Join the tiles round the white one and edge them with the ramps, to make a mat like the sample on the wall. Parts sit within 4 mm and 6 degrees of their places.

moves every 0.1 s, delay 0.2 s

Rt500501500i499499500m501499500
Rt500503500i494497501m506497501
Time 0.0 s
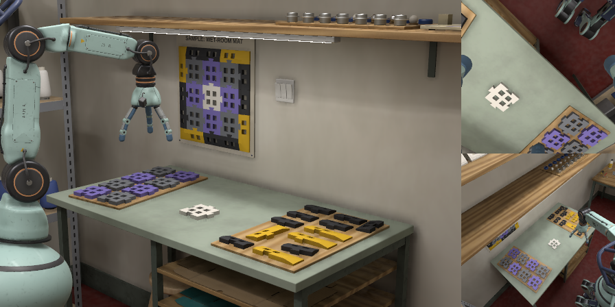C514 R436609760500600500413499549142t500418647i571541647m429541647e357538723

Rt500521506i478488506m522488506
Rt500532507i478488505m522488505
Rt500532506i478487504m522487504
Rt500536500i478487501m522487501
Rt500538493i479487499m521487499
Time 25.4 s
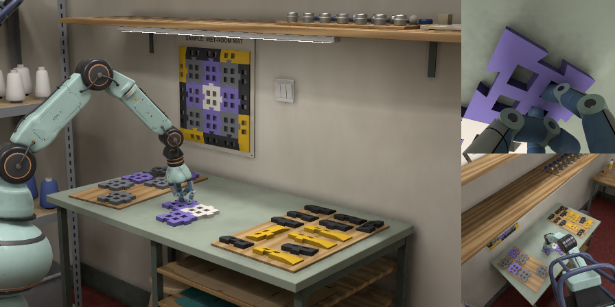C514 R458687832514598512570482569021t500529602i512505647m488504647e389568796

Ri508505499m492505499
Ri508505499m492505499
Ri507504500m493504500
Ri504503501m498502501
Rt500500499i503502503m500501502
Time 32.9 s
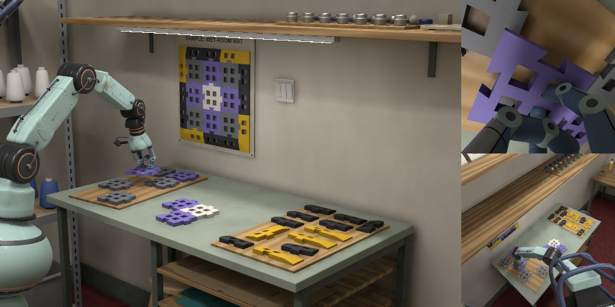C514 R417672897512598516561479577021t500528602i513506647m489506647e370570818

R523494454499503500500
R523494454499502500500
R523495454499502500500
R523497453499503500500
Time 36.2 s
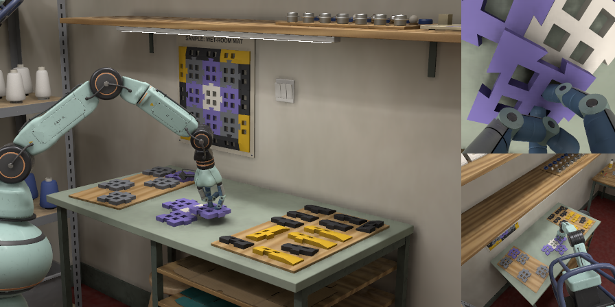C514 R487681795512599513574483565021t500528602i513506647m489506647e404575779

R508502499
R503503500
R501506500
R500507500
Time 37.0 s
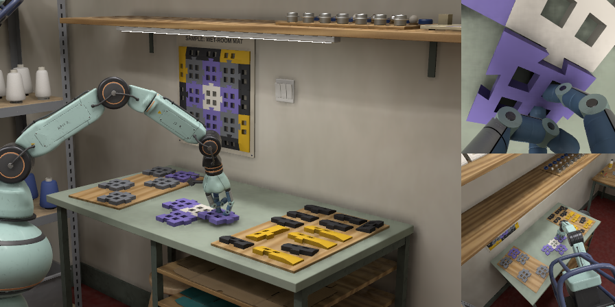C514 R491686794512598513574482565021t500528602i513506647m489506647e408580779

R500504500
hold
hold
Ri506504500m492505500
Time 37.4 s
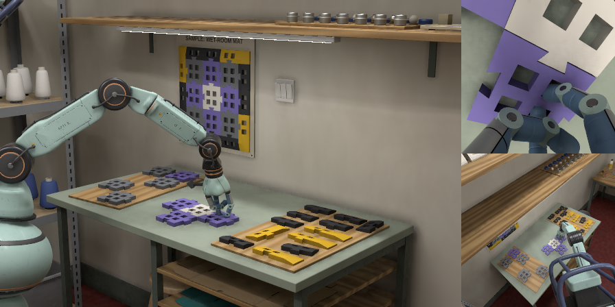C514 R491687795512598513574482565021t500528602i513506647m489506647e408581779

Ri509505499m492505499
Rm492505499
Ri507504500m493504500
Ri500501501m497501501
Ri497499501m498500502
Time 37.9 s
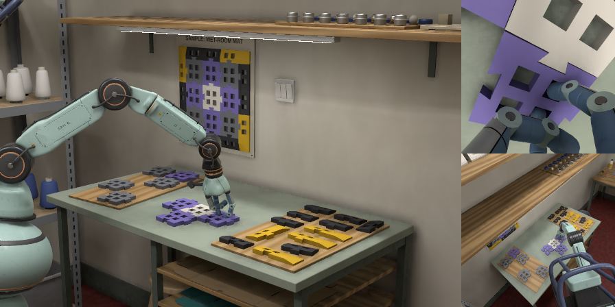C514 R491687795512598513574482565032t500528602i521510646m483510646e408581779

Ri494498502m499499503
Ri495498501m500497503
Ri499499500
Ri501500499m500497501
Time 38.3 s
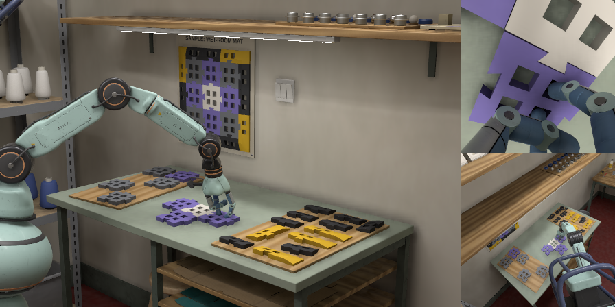C514 R491687795512598513574482565029t500528602i517510648m482510648e408581779

Rm499498499
Rm499500497
Rm496503498
R500496500m497504498
R500490500m498503500
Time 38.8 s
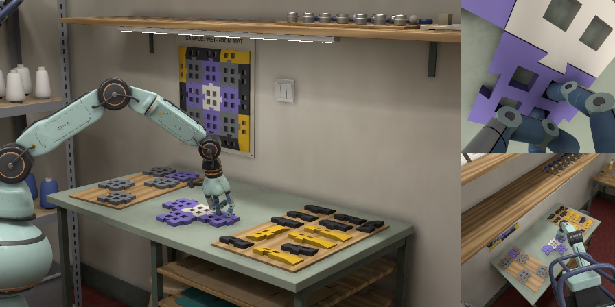C514 R491687795512598513574482565029t500528602i518509647m483508647e408581779

R499486503m500501501
R497484508m501500501
R493485518501499500500
R489486528501498499500i500501500
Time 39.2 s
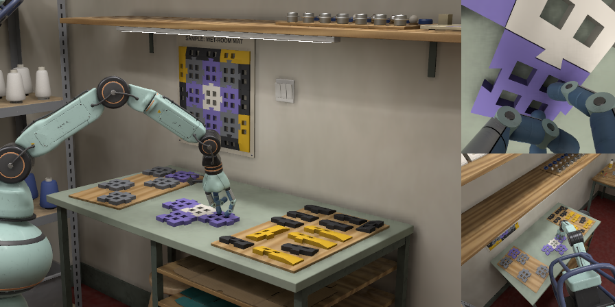C514 R491683795512598513574482565031t500528602i518510647m481511646e406578779

R486488538501498499500
R484488545501498499500
R482491546501498499500
R482492546501498499500
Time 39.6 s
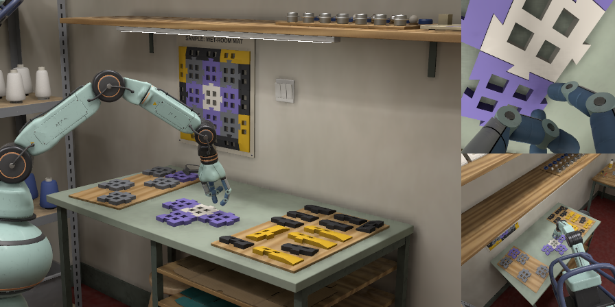C514 R486677809513598514572481566031t500528602i518510647m481511647e401574786

R482493547501498499500
R483494547501497499500
R483496547502497499500
R482496547502498499500
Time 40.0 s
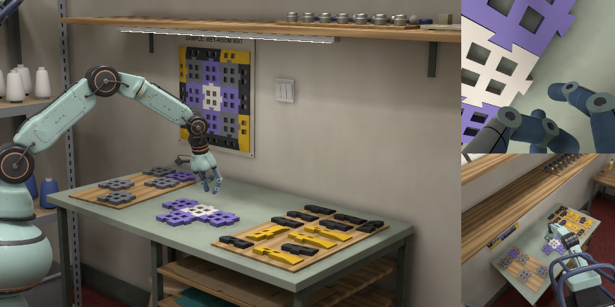C514 R478673830514598516570479569031t500528602i518510647m481511647e395572793

R482497547501498499500
R482498547501498499500
R483499547501497499500
R483498547502497499500
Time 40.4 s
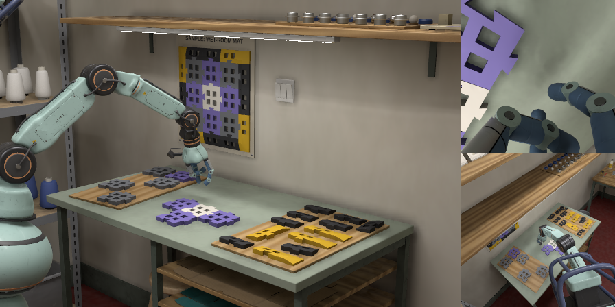C514 R470672851516597518567477571031t500528602i518510647m481511647e391573802

R482499547502498499500
R482500547502498499500
R483501548501498498500
R483501547501498498500
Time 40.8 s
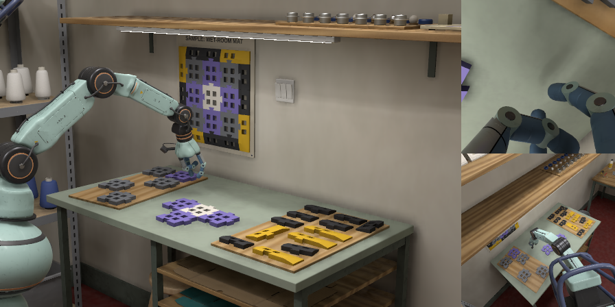C514 R462671872516597520564474573031t500528602i518510647m481511647e388577810

R482502547502497499500
R482503547502497499500
R483504547502498499500
R484505546502498499500
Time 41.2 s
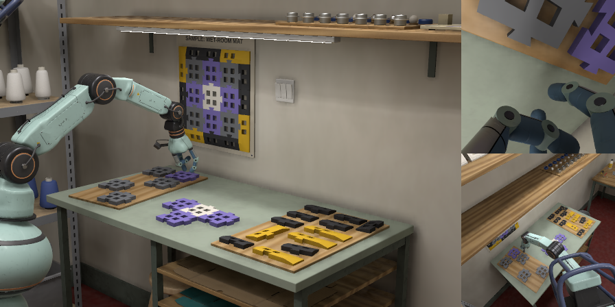C514 R454672893518596522560472575031t500528602i518510647m481511647e386586820

R486506539501498499500
R489506530501498499500
R492506521
R495506513
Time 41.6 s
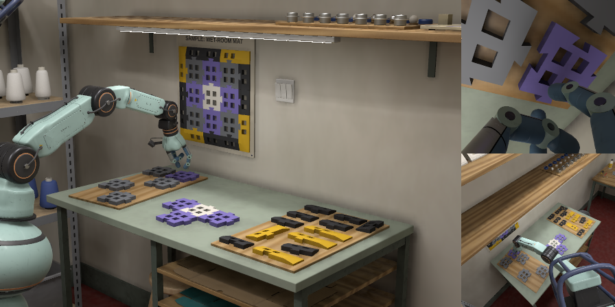C514 R447674912518595523558470576031t500528602i518510647m481511647e384598829

R498503506
hold
hold
hold
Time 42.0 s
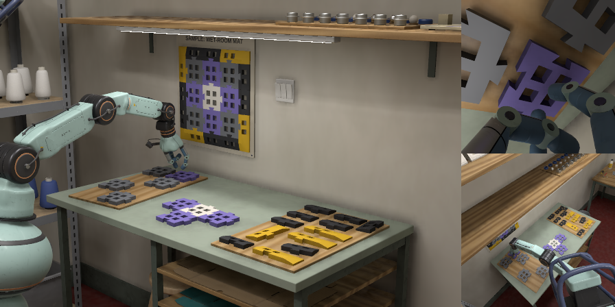C514 R445676916518595524557470576031t500528602i518510647m481511647e383602832

hold
R501507499
R501513498
R501513497
R501511498
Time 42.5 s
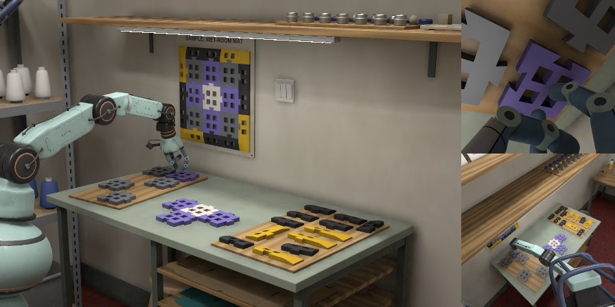C514 R446679916518595524557469576031t500528602i518510647m481511647e384603831

R500511499
R500511500
R500509500
R500508500
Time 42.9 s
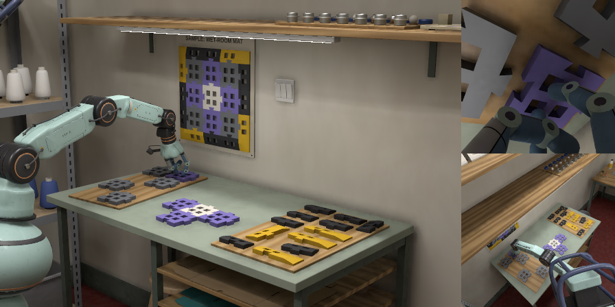C514 R446684915518595524557469576031t500528602i518510647m481511647e384604832

hold
Rm500499500
R500500500
Rm499498500
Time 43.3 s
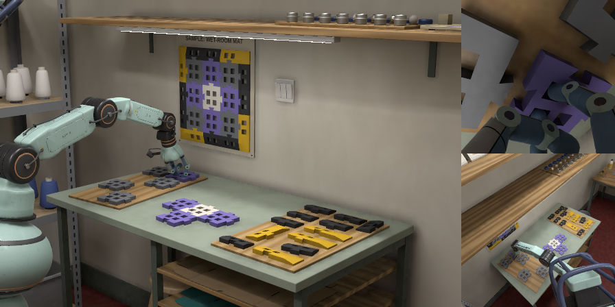C514 R446686915518595525557469576030t500528602i518510647m482511647e384605832

Ri492495499m499499500
Ri492495500m508495501
Rm508495501
Ri495497499
Ri493497498
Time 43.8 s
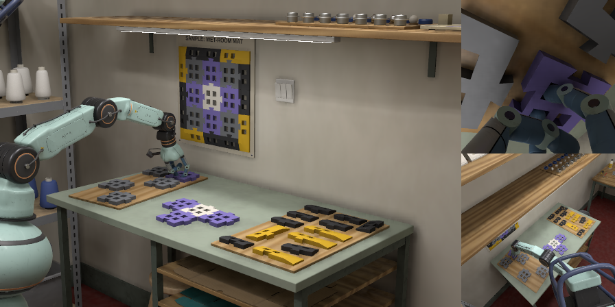C514 R446686915518595525557469576023t500528602i512507648m485508648e384605832

Ri491497497
Ri489497495
Ri489498494
Ri489499493
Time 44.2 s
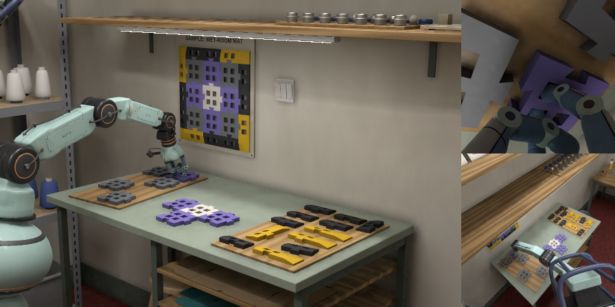C514 R446686915518595525557469576021t500528602i511505648m485506649e384605832

Ri489501493
hold
hold
R500496500
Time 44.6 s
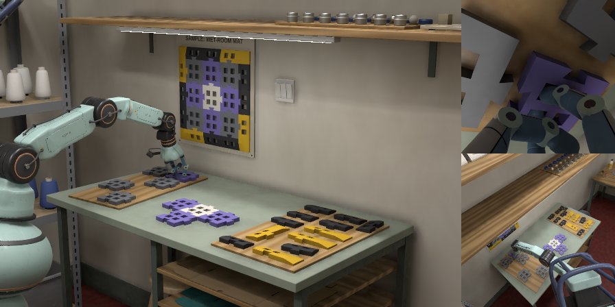C514 R446686915519595524557469576021t500528602i510505646m485506649e384605832

R500491500
R501485498
R503482493501500499500
R507482483
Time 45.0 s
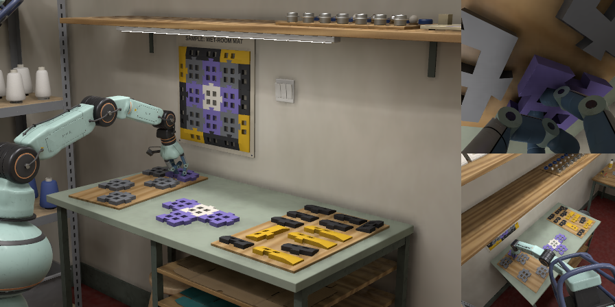C514 R446682915518595524557469576022t500528602i509506645m483506650e384603831

R510484473501502500500
R514487463501503500500
R518489456501503499500
R519492454501503499500
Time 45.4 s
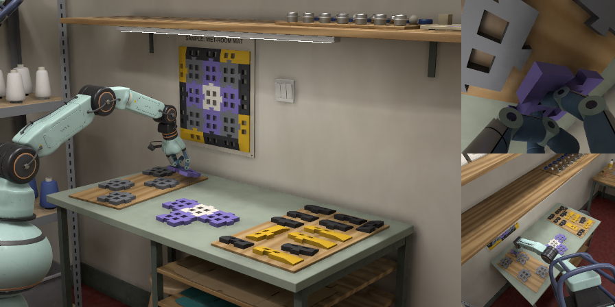C514 R451675904520595526559467574022t500528602i508506644m483506650e385589824

R518494454501503499500
R518495453501503499500
R518497453501503499500
R519499453500503499500
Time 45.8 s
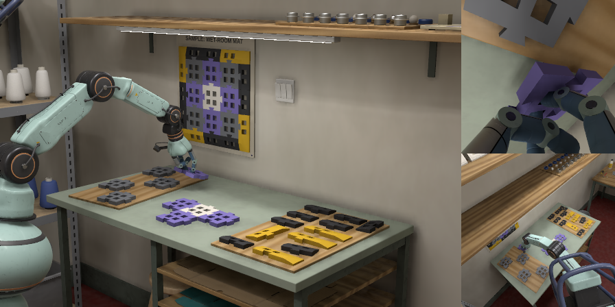C514 R459672883523594527561465571022t500528602i508506644m483506650e386577813

R519500452500503499500
R518501453501503499500
R518503454501503499500
R519504454501503499500
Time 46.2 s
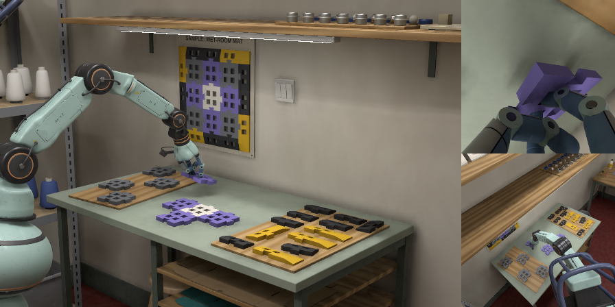C514 R467673863526593527564463567022t500528602i508506644m483506650e388571803

R519505453500504499500
R518507454500504498500
R517509456501503498500
R515510462501502499500
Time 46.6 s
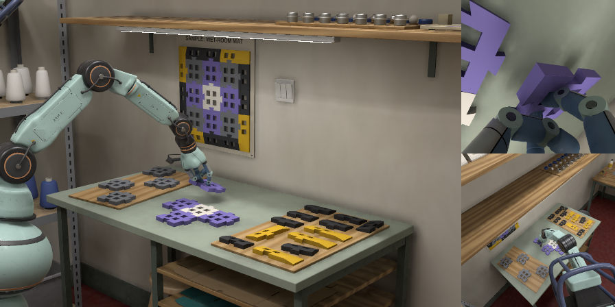C514 R476675842529592527566460563022t500528602i508506644m483506650e391569795

R512510470500502499500
R508509480
R504507489500501500500
R502504495500501500500
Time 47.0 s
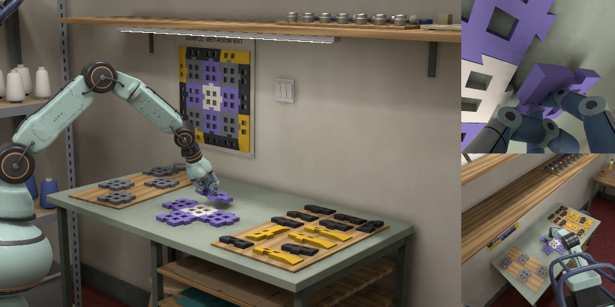C514 R481679829531591527568459561022t500528602i508506644m483506650e395570790

hold
R500500500
hold
R500500500500500499500
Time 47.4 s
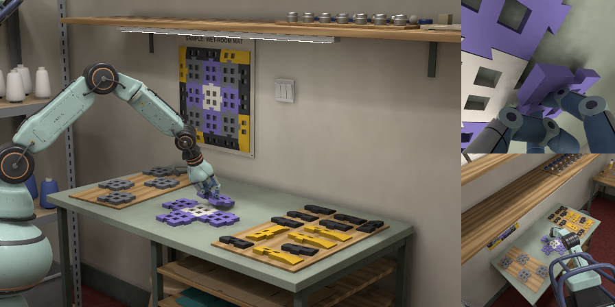C514 R482680827531591527568459561022t500528602i508506644m483506650e395570790

R501501500500501498500
R502502500499501497500
R503504499497502495500
R504505499497503494500
R505505499497503493500
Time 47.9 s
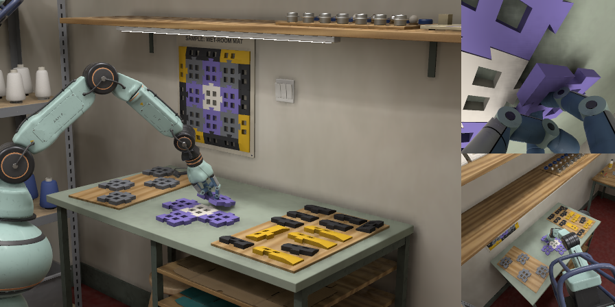C514 R482681827534590525567457560022t500528602i508506644m483506650e395570791

R505505499497502493500
R504504499497502494500
R503503500498502496500
R502501500499501497500
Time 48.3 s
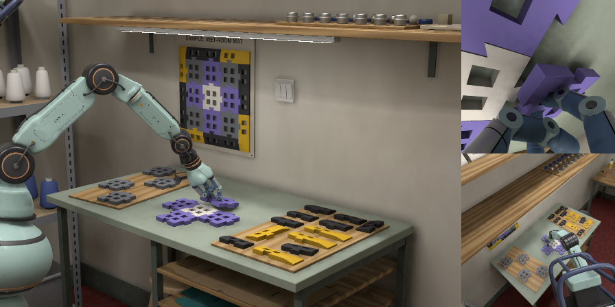C514 R485684826544588519565454560022t500528602i508506644m483506650e395571792

R501501500499500498500
hold
hold
hold
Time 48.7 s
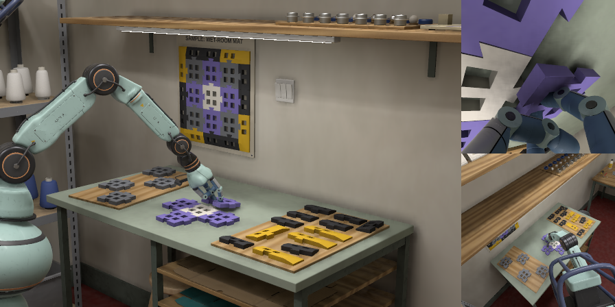C514 R486684826548586517564453560022t500528602i508506644m483506650e395571793

hold
R501500499
R501500498500501500500
R500501499
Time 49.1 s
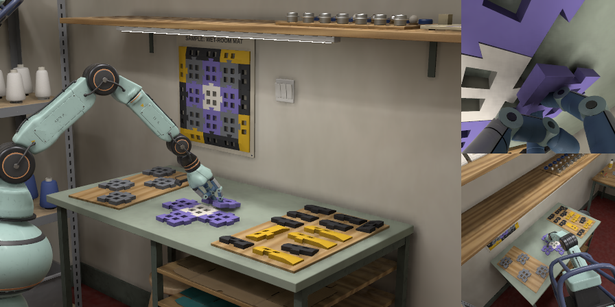C514 R486684826548586517564453560022t500528602i508506644m483506650e395571793

R500502500
R500503500
R500503499
R499503499
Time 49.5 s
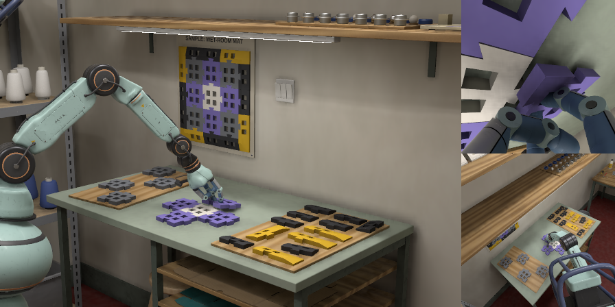C514 R486685826548586517565453559022t500528602i508506644m483506650e395572793

R499503500
R499503500
R500504500
R500503500
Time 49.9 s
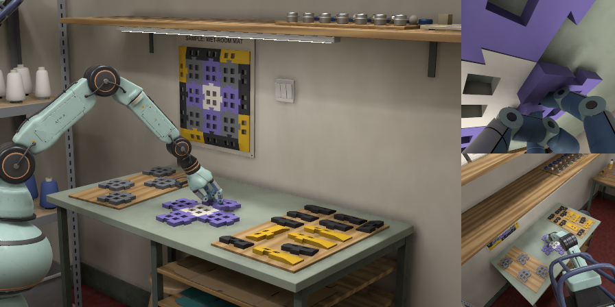C514 R486687826548586517565453560022t500528602i508506644m482506650e396572793

R500502500
hold
R500501500
hold
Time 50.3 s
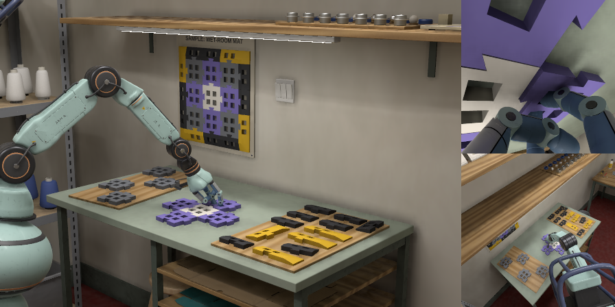C514 R486688826548586517565453560022t500528602i508506644m482506650e396573794

hold
hold
hold
Rt500500499i506503499m494504500
Ri508505499m489506500
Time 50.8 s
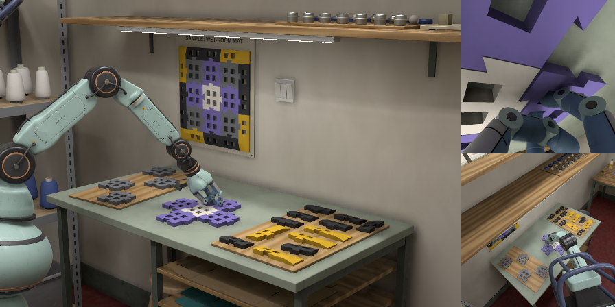C514 R486688826548586517565453559022t500528602i508506644m482506650e396573794

Rt500501500i508505499
Rt500500501i506503501m494504499
Rt500500501i502500503m501501499
Ri497495502m505500499
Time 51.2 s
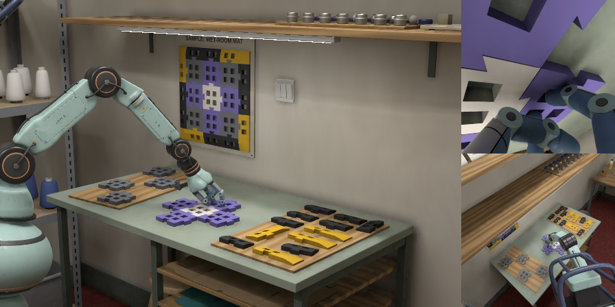C514 R486688826548586517565453559034t500529602i514511643m474511649e396573794

Ri494492501
Ri494491500m503499500
Ri495493500m500499500
Ri499498501
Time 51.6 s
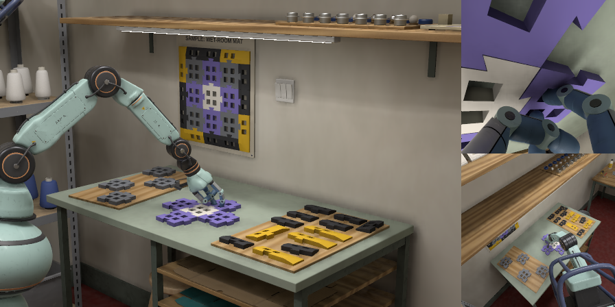C514 R486688826548586517565453559026t500528602i509505645m478511648e396573794

Ri502503501
Ri507508500
Ri506510499
R500495500i505510499
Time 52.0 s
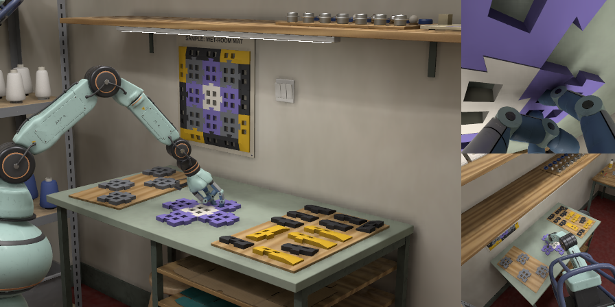C514 R486688826548586517565453559027t500528602i509505645m477510649e396573794

R500490500i507508499
R498485502500500501500i503500501m500501500
R495482507500499501500i499495502m500502499
R489481516500498502500i496492502
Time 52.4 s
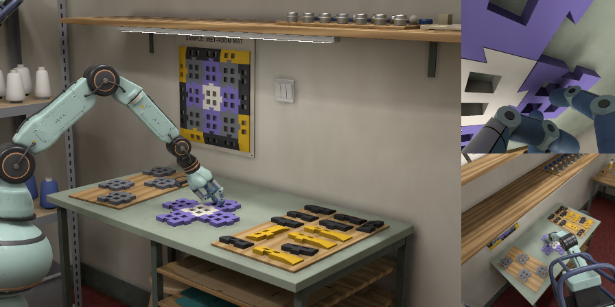C514 R485684826547587517565453559034t500528602i516515644m477510649e395571793

R482483524500497504500m500502498
R476484534499496505500
R472486540499495505500
R470488542499495506500m499501500
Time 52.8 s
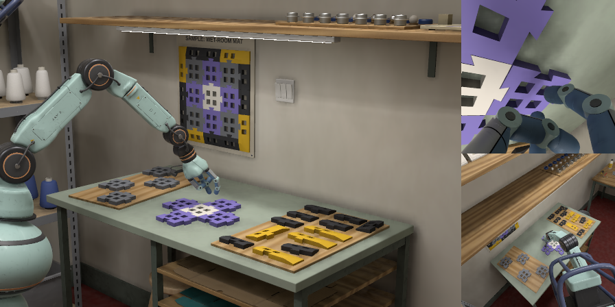C514 R478676836542589518565456562030t500528602i512508646m478512647e389567795

R469491542499495506500
R469493543499495506500i500500501
R468495543499495506500
R468496544498495506500
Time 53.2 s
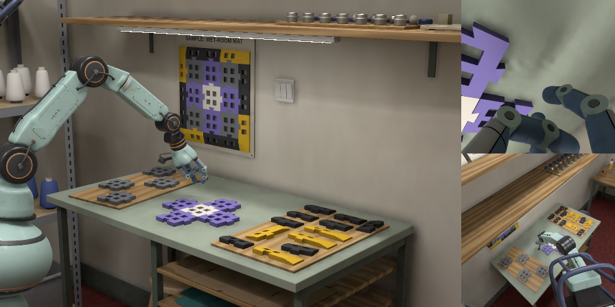C514 R464672855533592519563463568030t500528603i512507646m477513647e383566801

R469498543498495506500
R470500543499495506500
R470501543499495505500
R469503543498495505500
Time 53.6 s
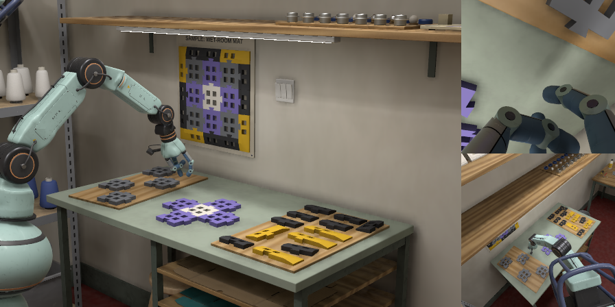C514 R450671874524595519561471574030t500528602i512507647m477513647e380569809

R470504542498495505500
R474506536499496505500
R480507528499496504500
R487508519500497503500
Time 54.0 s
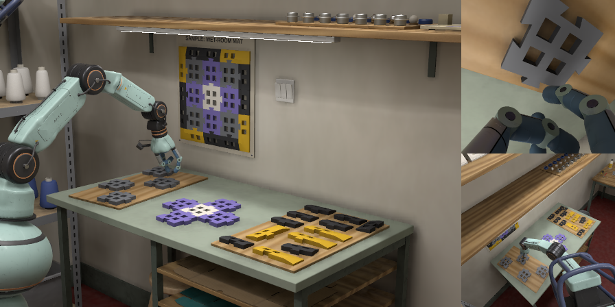C514 R437673892515597517558477578030t500528603i512507647m477513647e378576818

R492507511
R496504505500499501500
hold
hold
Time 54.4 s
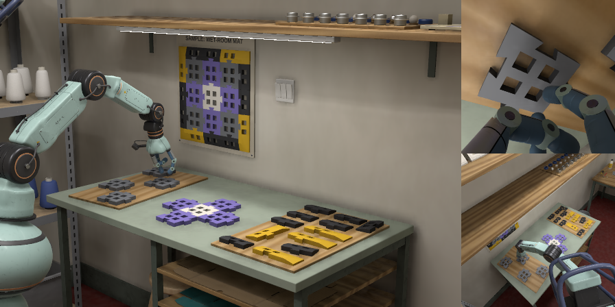C514 R432676898512598517556479580030t500528602i512507647m477513647e378580822

hold
Ri504502500m506497500
hold
Rm506497500
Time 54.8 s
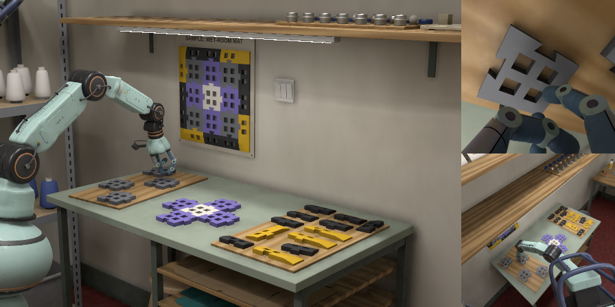C514 R432676898512598517556479580030t500528602i513507647m478513647e378580822

hold
hold
hold
hold
hold
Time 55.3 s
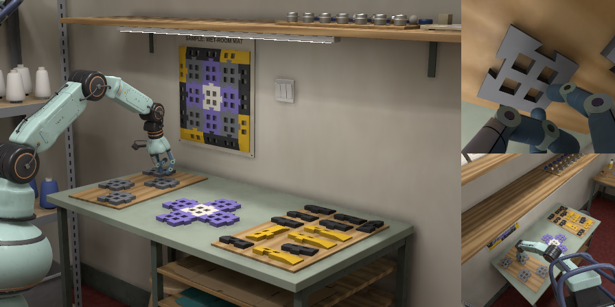C514 R432676898512598517556479580028t500528602i516509647m483510647e378580822

hold
R500506500500502500500
R501512500500503500500
R501514500500502500500
R501512500500502499500
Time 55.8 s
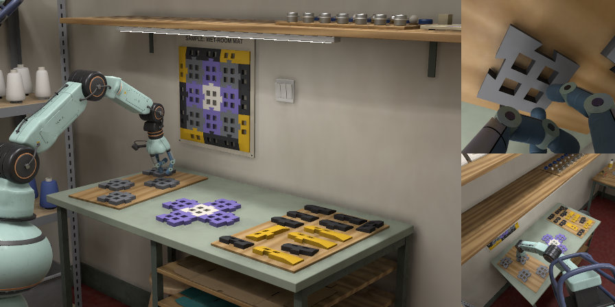C514 R432678898512598517557480579028t500528602i516509647m484510647e378581823

R500510499
R500510500
R500509500
R500507500
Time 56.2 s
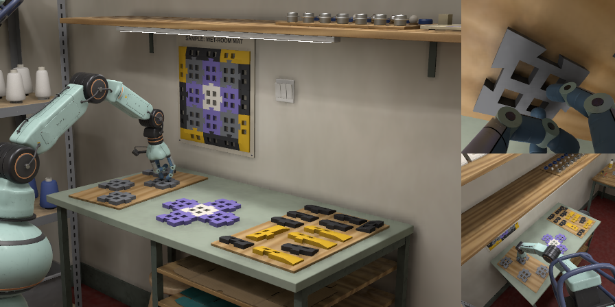C514 R433683897513598516559479578028t500528603i516509647m484510647e379583824

R500504500
hold
hold
Ri494497500m506496500
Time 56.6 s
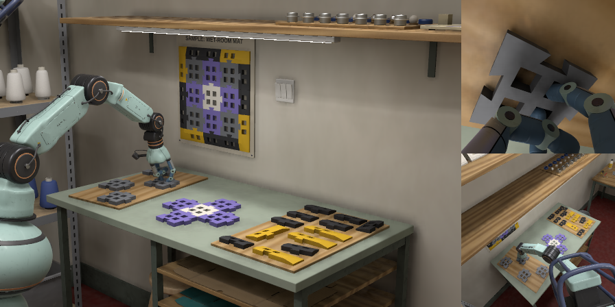C514 R433686897513598516559479578028t500528602i516509647m484510647e379584824

hold
hold
Ri492495498m506497499
Ri489494496m509496497
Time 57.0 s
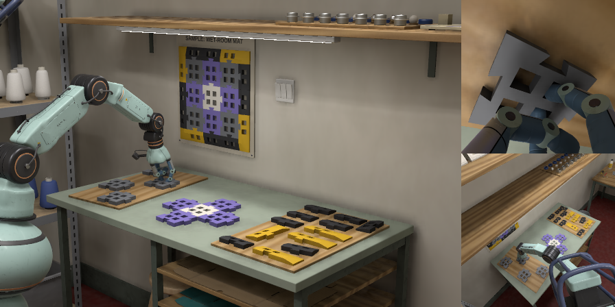C514 R433685898513598516559479578024t500528602i514508648m486507648e379584824

Ri487493494m512495496
Ri486494492m514496494
Ri485496492m517497493
Ri485499492m518499491
